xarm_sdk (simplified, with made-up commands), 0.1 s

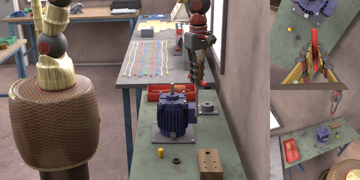R 577 -304 321, 0 0 -100, 95 30 0, 13. Base. Camera 153 -1464 796, 14 91 -39, 98 -18 -5
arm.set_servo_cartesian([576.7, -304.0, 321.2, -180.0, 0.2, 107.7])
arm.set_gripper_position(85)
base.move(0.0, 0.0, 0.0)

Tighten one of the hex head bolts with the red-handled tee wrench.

arm.set_servo_cartesian([568.9, -261.7, 350.8, -179.9, -0.5, 116.7])
arm.set_gripper_position(0)
base.move(0.2, 0.0, 0.0)
